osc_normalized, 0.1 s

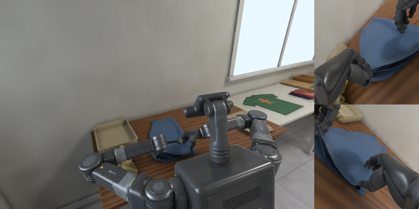R 460 -96 51, 16 5 -99, 96 23 17, 46, tips 15 17 124, 22 78 127, 4 79 127, -14 81 124, -29 78 112. L 460 89 57, 17 -4 -98, -96 20 -18, 0, tips 17 -32 123, 21 -44 123, 5 -43 123, -13 -47 122, -28 -49 109. Base. Camera -243 322 701, 86 -28 -41, -33 -94 -5

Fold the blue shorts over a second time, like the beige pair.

[-0.002, 0.000, -0.008, -0.006, 0.008, 0.007, -0.51, 0.000, 0.000, 0.000, -0.004, 0.016, 0.000, 0.001, 0.020, 0.000, 0.000, 0.017, -0.004, 0.000, 0.000, 0.000, 0.000, 0.000, 0.000, 0.000, 0.000, 0.000, 1.00, 0.000, 0.000, 0.000, 0.000, 0.000, 0.000, 0.000, 0.000, 0.000, 0.000, 0.000, 0.000, 0.000, 0.000, 0.000, 0.000, 0.000, 0.000]
